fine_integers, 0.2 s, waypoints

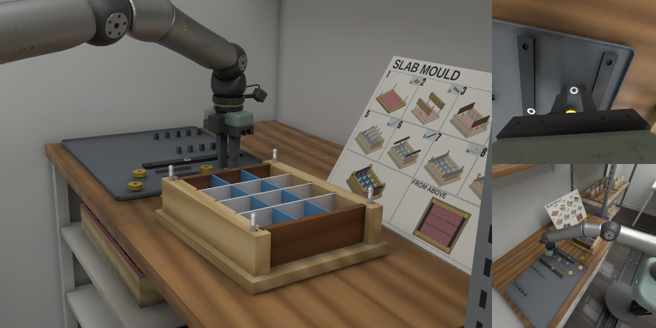R 710 262 18, 0 0 -100, 26 -96 0, 25. Base. Camera 128 -878 400, 46 84 -29, 88 -48 2
71034,26211,1826,-31117,-4197,34,2505,0,0,0

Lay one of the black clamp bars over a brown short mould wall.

70852,25921,3083,-31143,-3992,30,2505,-1,8,0
